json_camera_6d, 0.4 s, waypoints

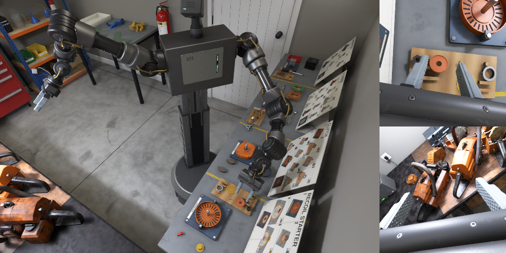R -721 -102 1058, -58 82 -4, -55 -35 76, 110. L 257 335 1089, -33 88 36, -74 -47 48, 50. Base. Camera 1100, -6 -70 -71
{"right": {"position": [-0.721, -0.102, 1.058], "rotation": [-0.607, -0.458, -0.649, -0.547, -0.351, 0.760], "gripper": 0.110}, "left": {"position": [0.257, 0.335, 1.089], "rotation": [-0.584, 0.108, -0.805, -0.742, -0.472, 0.476], "gripper": 0.050}, "base": [0.000, 0.000, 0.000]}

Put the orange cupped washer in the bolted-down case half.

{"right": {"position": [-0.721, -0.103, 1.059], "rotation": [-0.607, -0.459, -0.649, -0.547, -0.351, 0.760], "gripper": 0.110}, "left": {"position": [0.254, 0.379, 1.120], "rotation": [-0.579, 0.095, -0.810, -0.743, -0.471, 0.476], "gripper": 0.050}, "base": [0.000, 0.000, 0.000]}
